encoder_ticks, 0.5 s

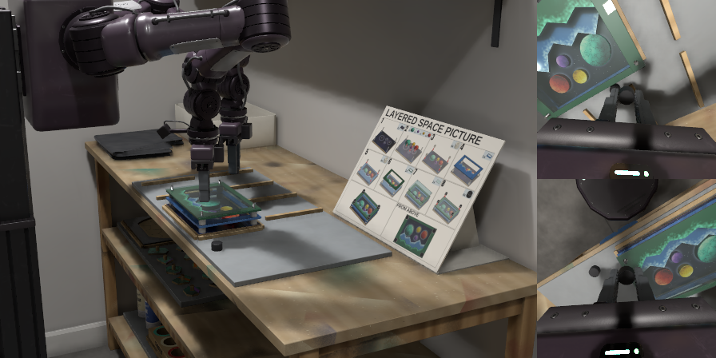R joints 101 33 -118 131 -67 -7 -151, 309 -110 113, 0 0 -100, 41 91 0, 24. L joints 96 23 -111 99 -70 3 129, 457 73 113, 0 0 -100, 59 81 0, 24. Torso joints 787. Base. Camera -224 -1583 609, 41 87 -28, 91 -42 0
3201,2420,705,3542,1285,1969,334,24,3143,2313,784,3169,1246,2077,3512,24,787,0,0,2048

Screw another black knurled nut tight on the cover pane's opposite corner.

3201,2420,706,3542,1284,1969,335,0,3137,2398,791,3247,1233,2048,3837,0,786,0,0,2048
